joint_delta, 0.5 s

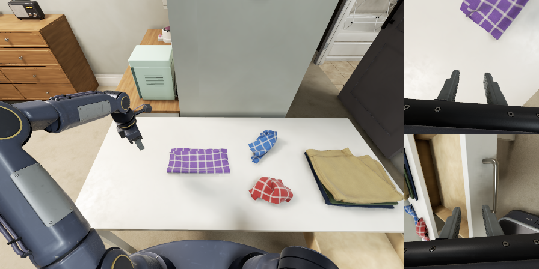R joints 122 61 -13 64 58 89 -71, -116 -605 814, 76 -1 -65, -65 -2 -76, 35. L joints 19 36 21 88 -33 58 -46, 523 257 982, 4 -8 -100, -87 -49 0, 40. Torso joints 566. Base. Head 0 49. Camera 49 -1 1577, 66 0 -75, 0 -100 0

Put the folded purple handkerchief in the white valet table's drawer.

R419350422663477421463512 B500500500
